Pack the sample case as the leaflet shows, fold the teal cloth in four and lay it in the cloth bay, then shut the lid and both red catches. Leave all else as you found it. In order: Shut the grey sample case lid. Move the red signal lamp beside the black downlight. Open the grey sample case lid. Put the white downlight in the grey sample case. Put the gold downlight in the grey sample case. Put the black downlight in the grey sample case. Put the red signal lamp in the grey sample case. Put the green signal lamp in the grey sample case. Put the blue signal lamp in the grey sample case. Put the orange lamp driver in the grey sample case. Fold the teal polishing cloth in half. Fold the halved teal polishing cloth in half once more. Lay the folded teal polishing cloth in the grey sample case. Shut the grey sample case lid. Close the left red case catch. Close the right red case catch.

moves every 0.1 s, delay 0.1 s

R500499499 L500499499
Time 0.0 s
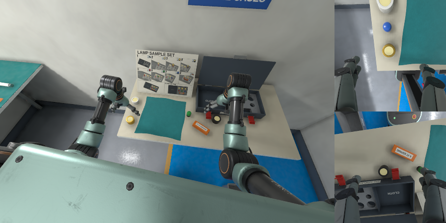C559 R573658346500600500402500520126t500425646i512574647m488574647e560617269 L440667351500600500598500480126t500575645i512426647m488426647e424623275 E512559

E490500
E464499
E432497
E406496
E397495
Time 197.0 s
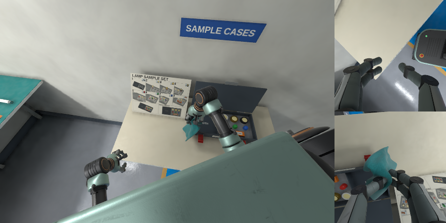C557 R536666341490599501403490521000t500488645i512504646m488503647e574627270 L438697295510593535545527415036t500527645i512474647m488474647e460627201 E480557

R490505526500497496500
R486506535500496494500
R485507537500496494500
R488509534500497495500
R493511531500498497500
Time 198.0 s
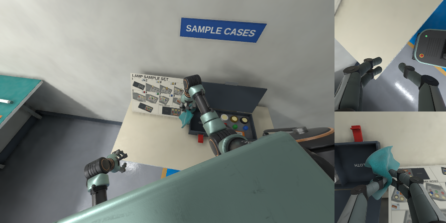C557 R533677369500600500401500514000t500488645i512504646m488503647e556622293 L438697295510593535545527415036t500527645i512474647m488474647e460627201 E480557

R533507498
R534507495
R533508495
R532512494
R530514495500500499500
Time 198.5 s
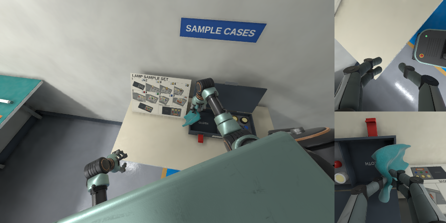C557 R550682368499600500401499514000t500488645i512504646m488503647e569622292 L438697295510593535545527415036t500527645i512474647m488474647e460627201 E480557

R528517495
R525517495
R516511496
hold
R500499498
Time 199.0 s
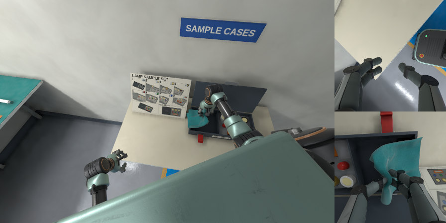C557 R562690367500600500401500514000t500488645i512504646m488503647e578620289 L438697295510593535545527415036t500527645i512474647m488474647e460627201 E480557

hold
hold
hold
hold
hold
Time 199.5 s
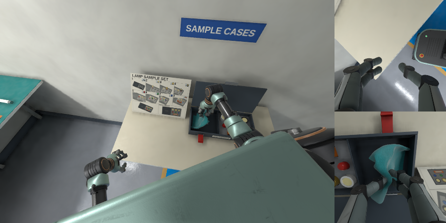C557 R562690367500600500401500514000t500488645i512504646m488503647e578620289 L438697295510593535545527415036t500527645i512474647m488474647e460627201 E480557

hold
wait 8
R507509498
R515518497
R519523496
R519523496
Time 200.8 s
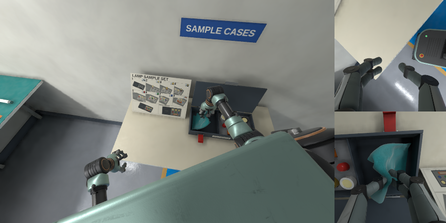C557 R565694366500600500401500514000t500488645i512504646m488503647e579620289 L438697295510593535545527415036t500527645i512474647m488474647e460627201 E480557

R517523496
R516521497
R515520497
R515518497
R514516497
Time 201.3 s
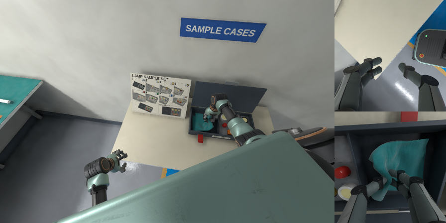C557 R574706365500600500401500514000t500488645i512504646m488503647e580619291 L438697295510593535545527415036t500527645i512474647m488474647e460627201 E480557

R513514497
R509508497
hold
R500499499
hold
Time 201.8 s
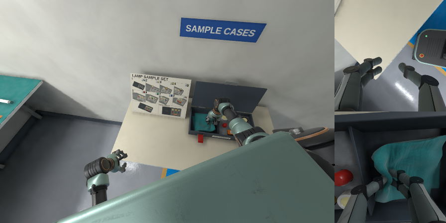C557 R580713364500600500401500514000t500488645i512504646m488503647e580618293 L438697295510593535545527415036t500527645i512474647m488474647e460627201 E480557

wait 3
R499498499t500512494i500492496m500491495
R499497499t500500498i500506499m500505498
Rt500486500i500520500m500521500
Rt500481501i500525501m500525500
R500498499t500481501i500522501m500523501
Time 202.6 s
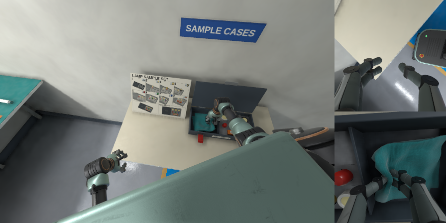C557 R579712364500600500401500514005t500486644i512509646m488508646e580618293 L438697295510593535545527415036t500527645i512474647m488474647e460627201 E480557

R500497499t500490500i500512500m500513500
R500496499m500505500
R500495498
R500490498
R500483499
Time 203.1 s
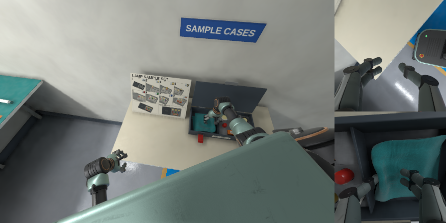C557 R580711364500600500401500514044t500469645i512530646m488530647e581618292 L438697295510593535545527415036t500527645i512474647m488474647e460627201 E480557

R499475499
R500469500500502500500
R506465507502511499500
R511466515504521498500
R512466519505526498500
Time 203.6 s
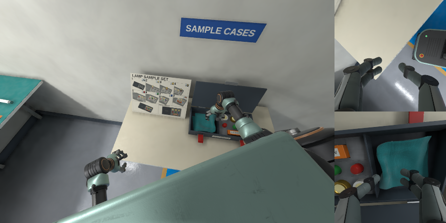C557 R581698366501600501402501521044t500469645i512530646m488530647e587617289 L438697295510593535545527415036t500527645i512474647m488474647e460627201 E480557

R512464520506527498500
R512464518506527498500
R512463516506528498500
R511462514507528498500
R511462513507528499500
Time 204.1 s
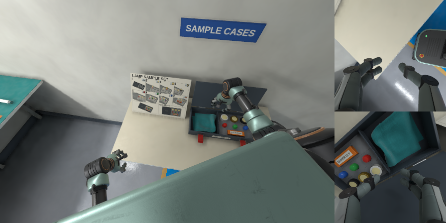C557 R588680376508599510424500565044t500469645i512530646m488530647e594612292 L438697295510593535545527415036t500527645i512474647m488474647e460627201 E480557

R510462512508528500500
R509463511508527500500
R509461510509528500500
R508462509509527500500
R507462508509527501500
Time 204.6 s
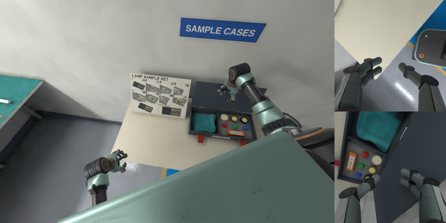C557 R593660383515597518466488593044t500469645i512530646m488530647e600606294 L438697295510593535545527415036t500527645i512474647m488474647e460627201 E480557

R508463509510527501500
R511466516510525501500
R513472525509521502500
R513485536505512501500
R510498539
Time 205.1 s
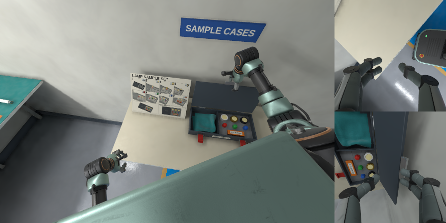C557 R599642392523594526511471595044t500468645i512530646m488530647e602600301 L438696295510593535545527415036t500527645i512474647m488474647e460627201 E480557

R504501527
R500500511
hold
hold
hold
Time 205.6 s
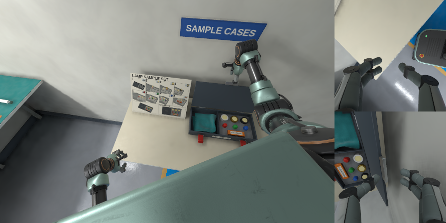C558 R602642403524594526514471595044t500468645i512530646m488530647e593599309 L438697294510593535545527415036t500527645i512474647m488474647e460627200 E480557

hold
hold
hold
hold
hold
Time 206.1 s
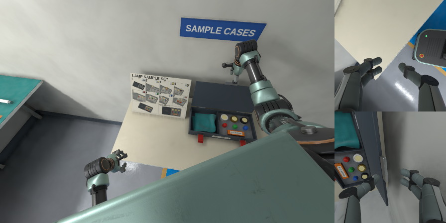C557 R602642404524594526514470594044t500468645i512530646m488530647e592599310 L438697295510593535545527415036t500527645i512474647m488474647e460627201 E480557

R500498497
R500497497
hold
hold
hold
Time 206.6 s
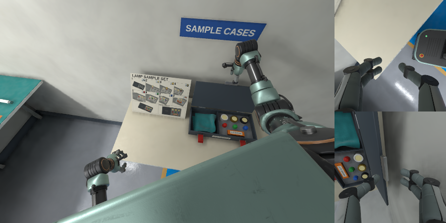C557 R602641403524594526514470594044t500468645i512530646m488530647e593599310 L438697295510593535545527415036t500527645i512474647m488474647e460627201 E480557

R499507498t500508500i500492500m500491500
R499516497t500511500i500488500m500488500
R499520496500499500500t500511500
R500519496t500503499i500497499m500497499
R500517496t500501500i500498500m500498500
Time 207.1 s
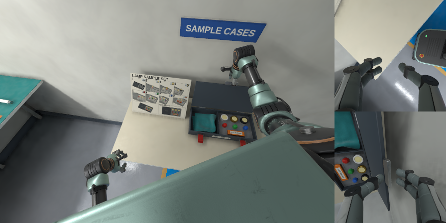C557 R602648403524594526513470595024t500479645i512520646m488519647e592600309 L438697295510593535545527415036t500527645i512474647m488474647e460627201 E480557

R499513494t500503499i500498499m500497499
R498507491501500500500t500509498i500493499m500492498
R497499486502500500500t500501501i500499501m500499500
R497494478504500500500t500501500i500499500m500498499
R496494470505500500500t500497502i500502501m500502501
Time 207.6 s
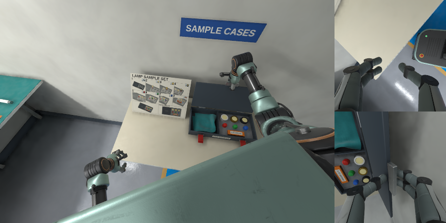C557 R601653398524593528513468594017t500483644i512517646m488516646e594603304 L438697294510593535545527415036t500527645i512474647m488474647e460627201 E480557

R495495463507500499500
R494497457508500499500m500502501
R493501453508500499500
R493506452508500499500
R492511452509500499500m500499500
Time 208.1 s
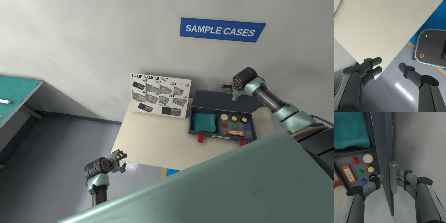C557 R599652378526588541512455589020t500481646i512518646m488519647e615597285 L438696295510593535545527415036t500527645i512474647m488474647e460627201 E480557

R492516453509500499500
R492520454508500500500
R493523456508500500500
R494527460509501499500
R494532462509501499500
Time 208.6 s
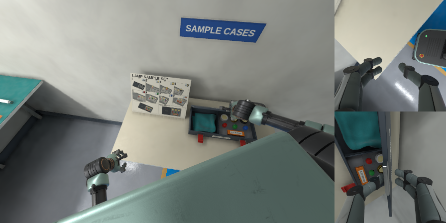C557 R595663354527579555511441580021t500480646i512518646m488518647e628582271 L437697295510593535545527415036t500527645i512474647m488474647e460627201 E480557

R495533466509500499500t500501499
R496537468509500498500t500502499
R496538473509500498500
R496538478509500498500
R497538483508500498500
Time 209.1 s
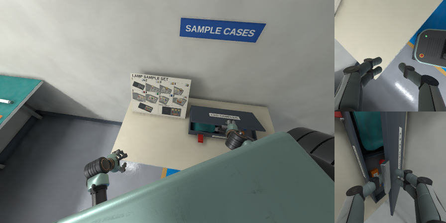C557 R593682339529569567510428569021t500480646i512518646m488518647e613603241 L438696295510593535545527415036t500527645i512474647m488474647e460627202 E480557

R497536487507500499500t500503499
R498535490507500499500
R498531493506499499500
R499524496505499499500
R499518497
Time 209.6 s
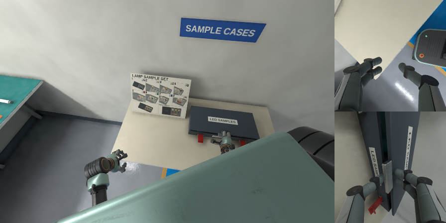C557 R592701334530559575508420560020t500481645i512518646m488518647e594615232 L438697295510593535545527415036t500527645i512474647m488474647e460627202 E480557

R499509498502500500500
R500502499
Rt500499500
hold
hold
hold
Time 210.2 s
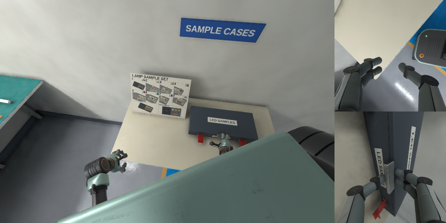C557 R592705333530557576508419558019t500481645i512518647m488518647e591617233 L438697295510593535545527415036t500527645i512474647m488474647e460627202 E480557

R500500500
R500500501
hold
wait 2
R498499492t500492501i500509500m500508500
R496497482t500483501i500519500m500517500
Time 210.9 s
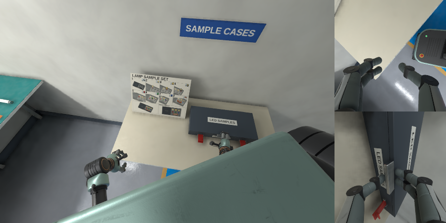C557 R592705334530557576508419558020t500481645i512518647m488518647e591618233 L438697295510593535545527415036t500527645i512474647m488474647e460627202 E480557

R492494474t500476501i500526500m500524500
R487491473t500474500i500526500m500526500
R481494481500499501500
R477499493499497502500i500509499
R475502500499496503500
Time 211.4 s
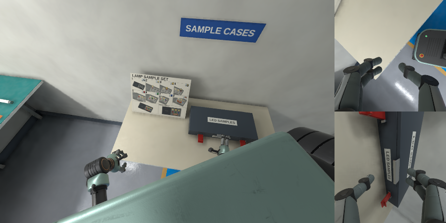C557 R587703323530557576508419558076t500453646i512547647m488545647e588615224 L438696295510593535545527415036t500527645i512474647m488474647e460627202 E480557

R474501501499496504500i500501500
R475501500499496503500
R475502499500496503500
R475501500500496503500
R474501502499495504500
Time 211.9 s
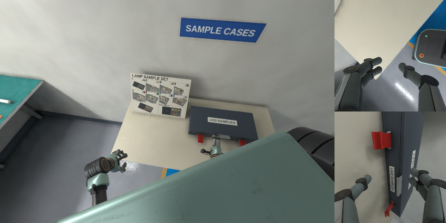C557 R573704323521560577508420560084t500449646i512550647m488549647e581616221 L438697295510593535545527415036t500527645i512474647m488474647e460627202 E480557

R475501505499496503500
R476502506499497503500
R477502507499497502500
R479501508500497502500
R486501505
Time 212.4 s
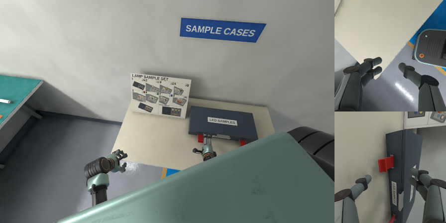C557 R560705325513562577509422562084t500449646i512550647m488549647e574619222 L438697295510593535545527415036t500527645i512474647m488474647e460627202 E480557

R495500501
R499499500
hold
hold
R501502509
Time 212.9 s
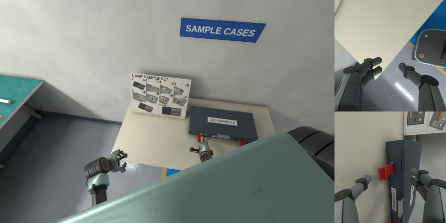C557 R556705327511562578509422561084t500449646i512550647m488549647e571620222 L438697295510593535545527415036t500527645i512474647m488474647e460627202 E480557

R503504518
R504505522
R504504521499500500500
R503499514494500501500
R502494508490500501500
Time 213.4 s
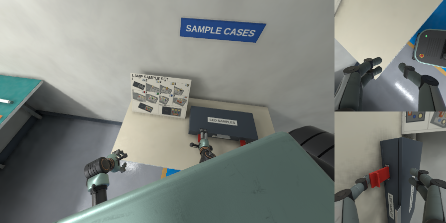C557 R558707335511562577509422562084t500449646i512550647m488549647e572623230 L438697295510593535545527415036t500527645i512474647m488474647e460627202 E480557

R501491505488500501500
R501490507485500502500
R501490508483500503500t500501500
R500490509482500503500
R500491510482500503500t500501500
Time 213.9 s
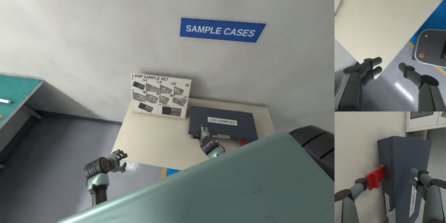C557 R558704339509579560511439579084t500448646i512550647m488549647e579624237 L438697295510593535545527415036t500527645i512474647m488474647e460627202 E480557

R501492511482500503500t500501500
R501493512483500503500
R502494513483500502500
R502497513483500502500
R502499513482500503500
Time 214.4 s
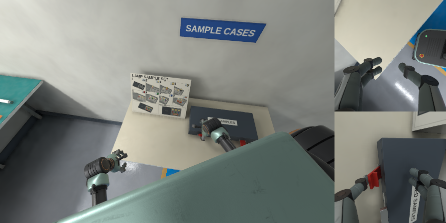C557 R559701344504595532513468594084t500449646i512550647m488549647e583625254 L438697295510593535545527415036t500527645i512474647m488474647e460627202 E480557

R502500512482500503500
R501500510482500502500
R501500507485500502500
R500503503
R500509500497500501500t500501500m500502500
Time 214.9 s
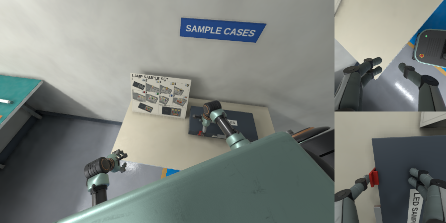C557 R560700350500600501514499599084t500448646i512550647m488548647e580625274 L438697295510593535545527415036t500527645i512474647m488474647e460627201 E480557

R500511498m500503500
R500512498m500504500
R500512499t500503500m500504501
hold
Ri500501501m500505501
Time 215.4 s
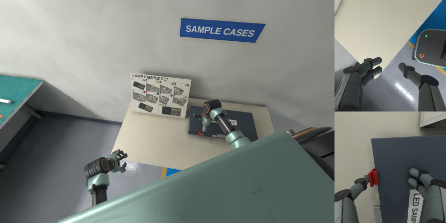C557 R560701352500600501514499599084t500447645i512549646m488548646e580625277 L438697296510593535545527415036t500527645i512474647m488474647e460627203 E480557

Rt500503500
Rt500502500i500494501m500495501
Rm500494501
hold
Rt500502500i500494501m500494501
Rt500505501i500497501m500497501
